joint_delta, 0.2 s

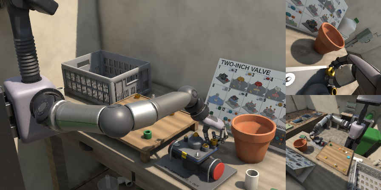R joints 136 71 40 95 71 63 -116, 532 -407 122, 0 1 -100, 80 -60 -1, 22, tips 12 22 104, 20 57 105, 5 56 105, -8 34 55. Torso joints 776. Base. Camera -179 -1133 768, 47 78 -42, 85 -53 -4

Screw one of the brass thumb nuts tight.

R439377512438520665835482t502517495i498492497m500490497r500500497 B500500500
